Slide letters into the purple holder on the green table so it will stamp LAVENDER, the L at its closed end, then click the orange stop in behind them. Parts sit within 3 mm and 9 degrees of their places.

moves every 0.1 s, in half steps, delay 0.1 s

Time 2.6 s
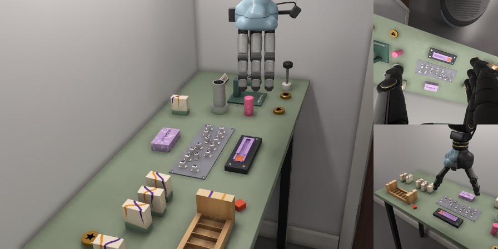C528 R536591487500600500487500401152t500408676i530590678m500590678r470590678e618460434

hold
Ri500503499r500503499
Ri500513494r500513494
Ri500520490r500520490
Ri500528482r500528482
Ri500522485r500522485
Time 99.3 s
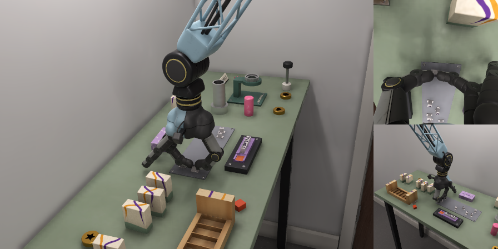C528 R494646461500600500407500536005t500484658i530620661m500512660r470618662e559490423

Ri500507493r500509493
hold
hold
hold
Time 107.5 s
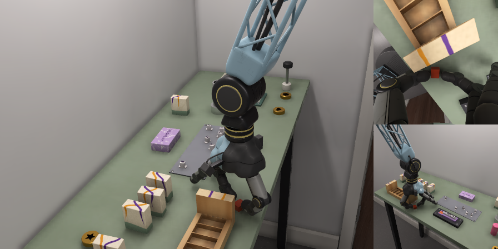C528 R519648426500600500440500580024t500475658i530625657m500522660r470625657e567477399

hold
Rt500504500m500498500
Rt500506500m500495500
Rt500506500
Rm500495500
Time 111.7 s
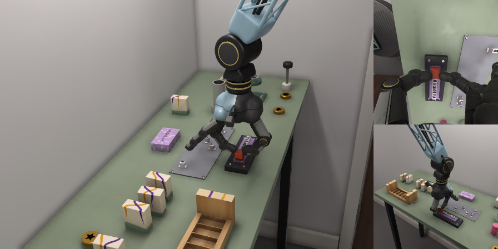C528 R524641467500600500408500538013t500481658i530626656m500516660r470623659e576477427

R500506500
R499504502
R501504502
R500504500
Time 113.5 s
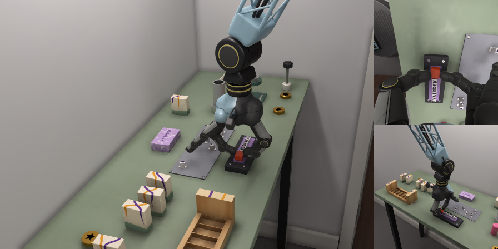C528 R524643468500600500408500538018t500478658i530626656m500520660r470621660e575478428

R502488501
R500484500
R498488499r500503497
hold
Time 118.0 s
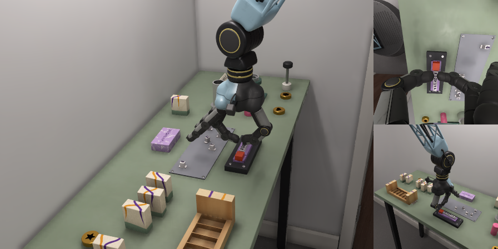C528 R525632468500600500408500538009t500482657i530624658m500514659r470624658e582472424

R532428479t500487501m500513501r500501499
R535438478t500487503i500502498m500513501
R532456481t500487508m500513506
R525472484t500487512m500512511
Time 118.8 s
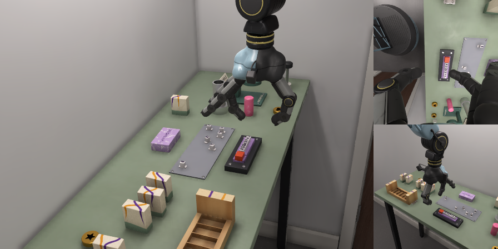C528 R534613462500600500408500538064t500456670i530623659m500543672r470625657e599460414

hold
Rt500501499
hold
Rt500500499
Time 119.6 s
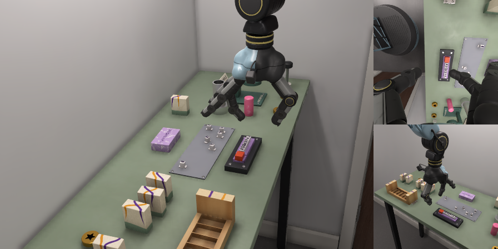C528 R534613462500600500408500538064t500455670i530622659m500543672r470625657e599460414

hold
hold
hold
hold
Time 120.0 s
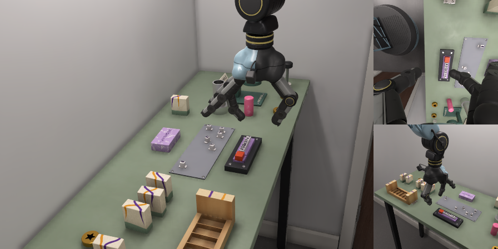C528 R534613462500600500408500538064t500455670i530622659m500543672r470625657e599460414

done
